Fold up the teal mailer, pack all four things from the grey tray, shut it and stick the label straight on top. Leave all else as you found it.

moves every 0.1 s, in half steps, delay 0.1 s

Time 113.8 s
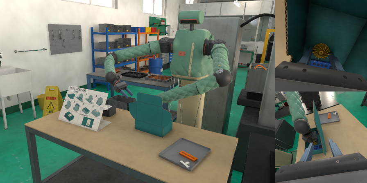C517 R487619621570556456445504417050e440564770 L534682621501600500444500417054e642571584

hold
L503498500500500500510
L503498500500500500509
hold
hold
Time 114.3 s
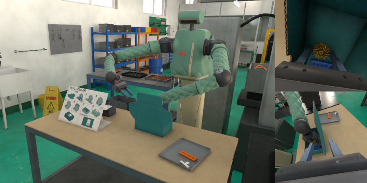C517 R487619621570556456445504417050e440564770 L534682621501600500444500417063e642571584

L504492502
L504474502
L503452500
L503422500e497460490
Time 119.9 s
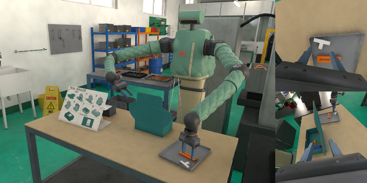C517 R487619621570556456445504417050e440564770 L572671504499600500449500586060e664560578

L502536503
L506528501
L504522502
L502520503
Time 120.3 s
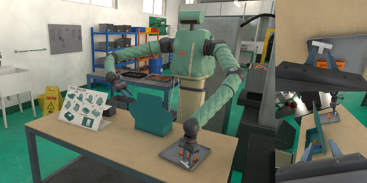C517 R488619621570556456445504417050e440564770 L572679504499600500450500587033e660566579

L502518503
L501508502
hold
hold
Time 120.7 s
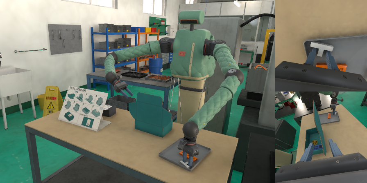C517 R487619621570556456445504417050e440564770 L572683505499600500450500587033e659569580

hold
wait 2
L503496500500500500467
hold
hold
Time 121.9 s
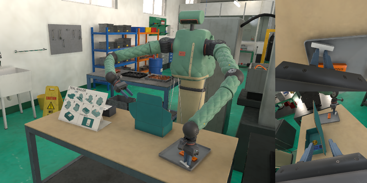C517 R487619621570556456445504417050e440564770 L572682505499600500450500586014e659569580

L504412502e505458491
L507384505498498501500e518438484
L514392517500498500500e523446487
L532402538500494500500e551448488
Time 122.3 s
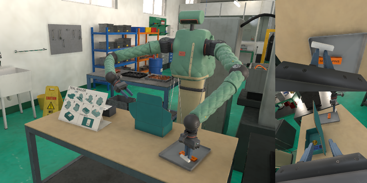C517 R487619621570556456445504417050e440564771 L573669505499600499449500586014e665559577

L552422563502490499500e572452492
L575448589502484499500e597460498
L584470604503482500500e602472504
L584488614503482500500e596482509
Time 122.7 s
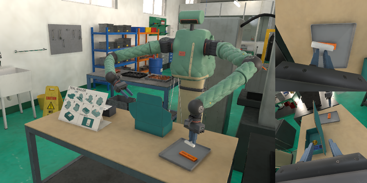C517 R487619621570556456445504417050e440564770 L582653517500600498444501583014e684546575

L576490621503480500500e588486512
L554494631502480499500e568494513
L528494636502480499500e543498510
L497494642502480499500e510502503
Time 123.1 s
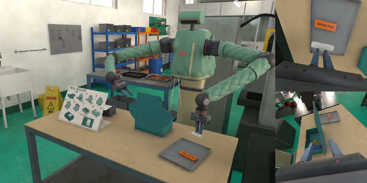C517 R488619621570556456445504417050e440565770 L596651540499600499433500574014e706541578

L472494639502480499500e478504494
L451494635502480499500e454510490
L440492628500482500500e442508487
L430492618501484502500e423514486
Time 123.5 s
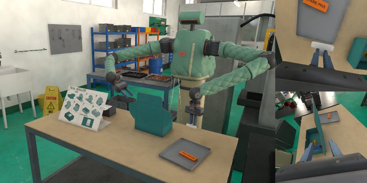C517 R488619621570556456445504417050e440565770 L592650568500600499423501564014e706540578

L421498607501488502500e408520486
L411492587501492502500e395520488
L405496574500496500500e389520491
L403498561500498500500e382520495
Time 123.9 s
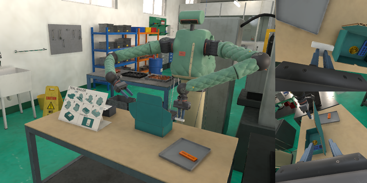C517 R487619621570556456445504417050e440565770 L578649588500600499418500557014e690542575

L398498554e380518500
L396496548e380518505
L396498548e379522511
L397498547e387520515
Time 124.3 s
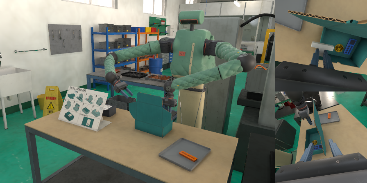C517 R487619621570556456445504417050e440565770 L557649600500600499417501556014e668544575

L400500545e391524519
L419522536e408534521
L443550527e424552523
L471576515e446562522
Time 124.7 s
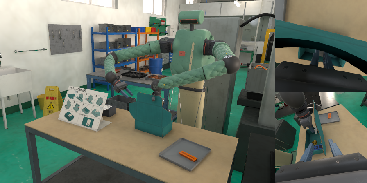C517 R487619621570556456445504417050e440564770 L534651610500600499417501556014e647548578

L492586506e466560519
L503590500e478560517
L506586501e481558518
L504574499e481554518
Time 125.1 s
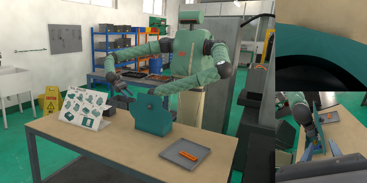C517 R488619621570556456445504417050e440564770 L529668612500600499417501556014e640559582

L504558502e482546516
L501536502e483532514
L501520502
L502506499
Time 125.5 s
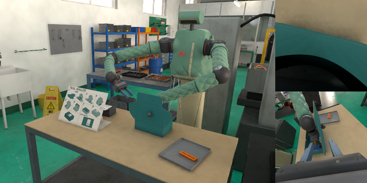C517 R487619621570556456445504417050e440564770 L530681612500600499417501556014e638566584

hold
hold
hold
L504496502500500500510
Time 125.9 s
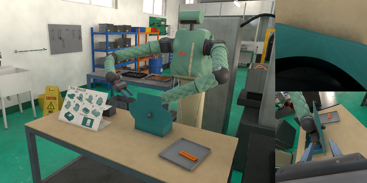C517 R487619621570556456445504417050e440564770 L530682612500600499417501556014e638567584

L504498502500500500509
hold
hold
L501492502
L501474502
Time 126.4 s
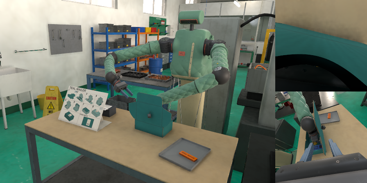C517 R487619621570556456445504417050e440564770 L530682612500600499417501556023e638567584

L503450500
L503420500e503462490
L503396500e505444486
L506384498e509438485
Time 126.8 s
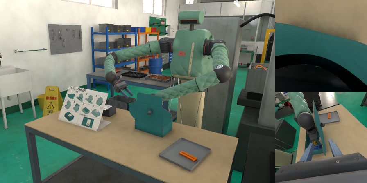C517 R487619621570556456445504417050e440564770 L530676612500600499417501556023e640562583

L521390494e523444484
L557420478e556460481
L596452461e588476479
L622480448e609484481
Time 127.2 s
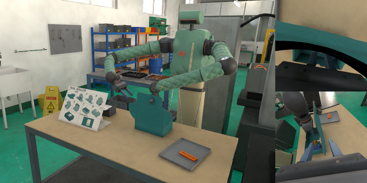C517 R487619621570556456445504417050e440564770 L534653610500600499417501556023e648549578

L626496447e611492487
L628502446e613496493
L628502443500498500503e617492497
L623502440500492500500e614490503
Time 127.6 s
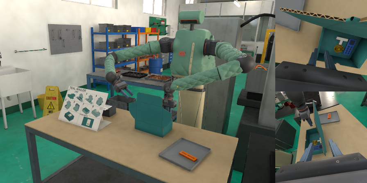C517 R488619621570556456445504417050e440564770 L559651599499600499417500556023e673545575

L618502430502484499506e610494508
L605506423502474499500e593500511
L594508416500466500504e577508514
L577506417499462498500e560506512
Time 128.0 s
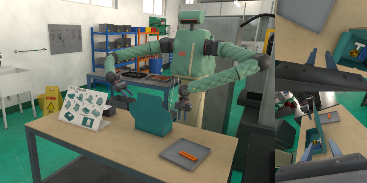C517 R487619621570556456445504417050e440565770 L582652585499600500412500547029e698543576

L561506425499462498504e537508509
L547506427500460500500e525506506
L539504429500460500503
L524504433500462500500
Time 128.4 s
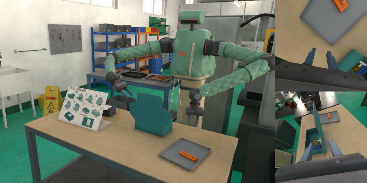C517 R488619621570556456445504417050e440565770 L596654568500600499402500520037e710543579

L517504434500460500504
L504504434500460500500
L494504434498460501504
L482504435497462500500e451514490
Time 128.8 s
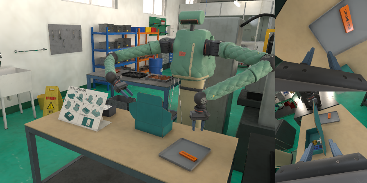C517 R488619621570556456445504417050e440565770 L599655554500600500400500493044e711545580

L473504440499462498504e436512486
L458502439500462500500e426518487
L452504439498460501504e422522488
L448502439498460501500e419522490
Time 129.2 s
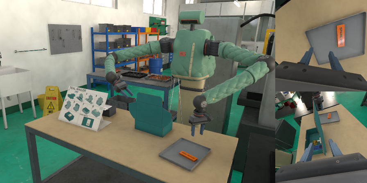C517 R488619621570556456445504417050e440565770 L593657541501600500406501466052e703547578

L446500441498462501504e411524491
L445500439500462500500e407528494
L451502444499464498500e405528495
L470504465497476500500
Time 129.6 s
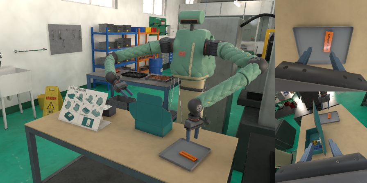C517 R488619621570556456445504417050e440564770 L582658528501600500419501441060e688550576

L490506487
hold
hold
hold
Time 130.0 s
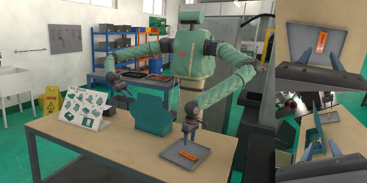C517 R487619621570556456445504417050e440564770 L578659523501600499426500432060e682551576

hold
L503532498500500500495
L505562496
L507578499
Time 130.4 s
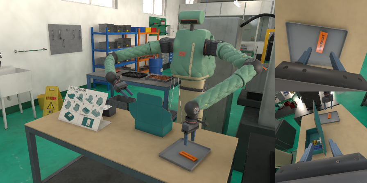C517 R488619621570556456445504417050e440565770 L578659523501600499426500433060e682552576

L504562499e461546508
L504550502e459538506
L503534500e465532507
L502526503e467532506
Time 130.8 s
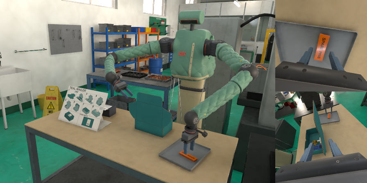C517 R487619621570556456445504417050e440565770 L578675523501600500426501433055e678560577

L502524503e467530506
L501522502
L502516499
L503508500
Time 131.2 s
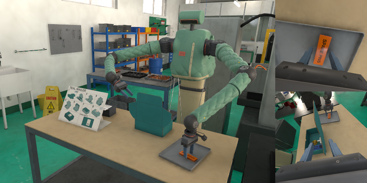C517 R487619621570556456445504417050e440564770 L578681523501600499426500433055e676563578

hold
hold
hold
L501498502500500500460
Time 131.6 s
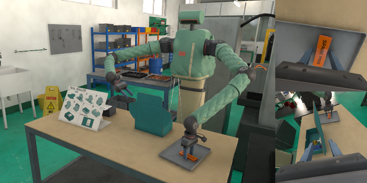C517 R487619621570556456445504417050e440564770 L578682523501600499426500433055e675564578

L501498502500500500460
L503498500500500500460
L503498500500500500460
L503498500501500502490
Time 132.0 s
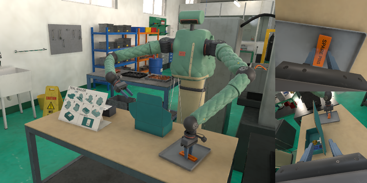C517 R487619621570556456445504417050e440564770 L578682523501600499426500433035e675564578

L504496502500500500490
L504498502500500500490
hold
hold
hold
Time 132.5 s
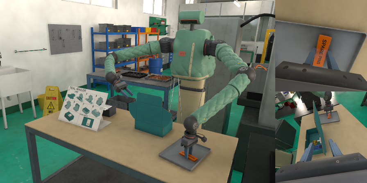C517 R487619621570556456445504417050e440564770 L578682523501600499426500433035e675564578

hold
L503456500
L504414502e507466492
L505386503500504500500e515448490
L513394513500508500500e519452492
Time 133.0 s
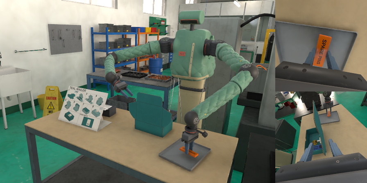C517 R487619621570556456445504417050e440565770 L578672523501600499426500433035e679560577

L528406529500518500500e533458494
L544424547500528500500e553464499
L554448559503536500500e558476503
L559470563503538500500e555486505
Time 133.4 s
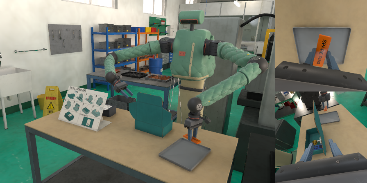C517 R487619621570556456445504417050e440564770 L584654530500600498417500445035e690548576

L558486564502540499500e552494508
L555490567500540500500e547498509
L545494567502538499500e533498507
L536494566502538499500e528496506
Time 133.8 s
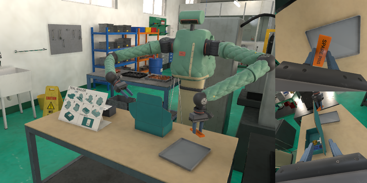C517 R488619621570556456445504417050e440565770 L595651543500600499405500470035e705544578

L525494567500540500500e519502505
L516494569500540500500e510502503
L503494569500540500500e500500500
L491494570502540499500e481502495
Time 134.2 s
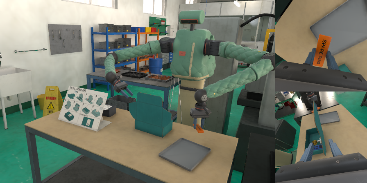C517 R488619621570556456445504417050e440564770 L600651556500600499400500497035e713542580

L480494572502538499500e471502492
L470494572500538500500e461502490
L457492574500540500500
L449492578500538500500
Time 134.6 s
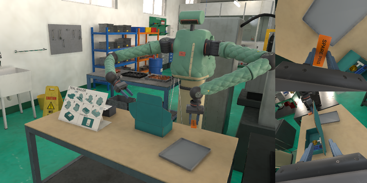C517 R488619621570556456445504417050e440565770 L595650571500600499403500525035e711541579

L436492580500536500500
L424494585501536502500e409508485
L412496582501530502500e392510485
L405496577501520502500e385514489
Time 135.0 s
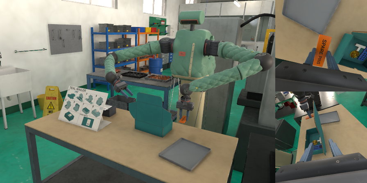C517 R488619621570556456445504417050e440565770 L580649587500600499413500550035e698542577

L406498565500510500500e385518493
L405496557e386516497
L401496555500502500500e383520503
L404502552e387524507
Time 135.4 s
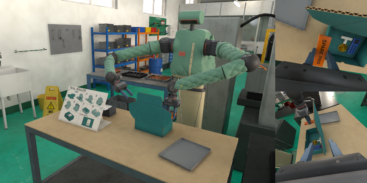C517 R487619621570556456445504417050e440565770 L560649600500600499417501555035e677544575

L428526541e407536511
L451552528e429544513
L477574513e454554513
L494584505e467558513
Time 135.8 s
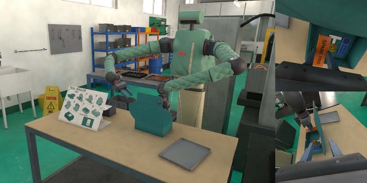C517 R487619621570556456445504417050e440564770 L546655607501600499417501556035e659549577

L504586502e480560513
L503582500e478558514
L503572500e478550514
L503556500e481540512
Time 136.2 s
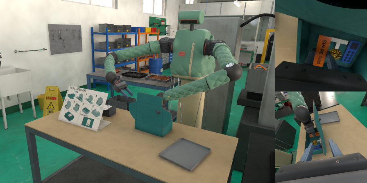C517 R488619621570556456445504417050e440564770 L545675608500600499417500556035e654560579

L503536500e485528510
L504520502
L503506500
hold
